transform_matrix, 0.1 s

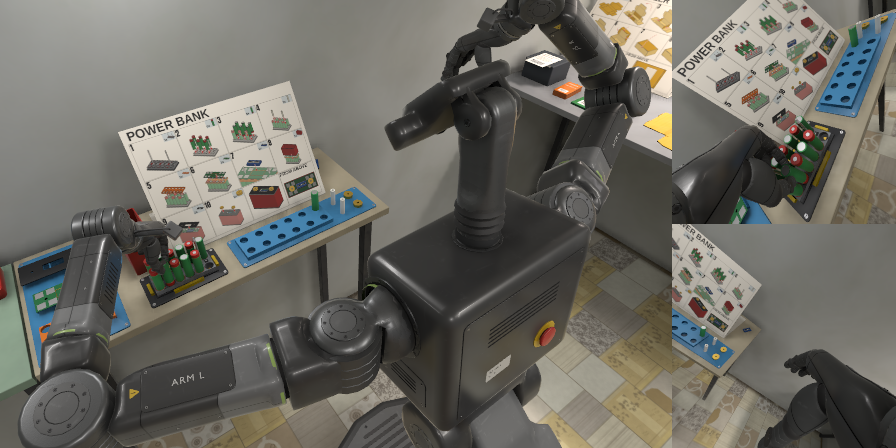R 360 -298 339, 0 0 -100, 100 0 0, 96, tips 15 -12 123, 21 106 124, 4 106 125, -13 107 122, -28 104 102. L 510 364 79, 0 0 -100, -85 53 0, 5, tips 15 -33 124, 16 -61 125, 7 -45 63, -10 -42 56, -22 -42 51. Base. Camera -220 412 761, 62 -40 -67, -56 -83 -2
right matrix: -0.001 1.000 -0.001 0.360 1.000 0.001 0.002 -0.298 0.002 -0.001 -1.000 0.339; gripper: 0.096; thumb: 0.015 -0.012 0.123; index: 0.021 0.106 0.124; middle: 0.004 0.106 0.125; ring: -0.013 0.107 0.122; little: -0.028 0.104 0.102
left matrix: -0.529 -0.849 -0.003 0.510 -0.849 0.529 0.002 0.364 0.000 0.004 -1.000 0.079; gripper: 0.005; thumb: 0.015 -0.033 0.124; index: 0.016 -0.061 0.125; middle: 0.007 -0.045 0.063; ring: -0.010 -0.042 0.056; little: -0.022 -0.042 0.051
base: 0.000 0.000 0.000

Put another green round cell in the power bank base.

right matrix: -0.001 1.000 -0.002 0.360 1.000 0.001 0.003 -0.298 0.003 -0.002 -1.000 0.339
left matrix: -0.529 -0.849 -0.003 0.510 -0.849 0.529 0.002 0.365 0.000 0.003 -1.000 0.074; gripper: 0.000; thumb: 0.016 -0.046 0.119; index: 0.017 -0.049 0.121; middle: 0.007 -0.045 0.062
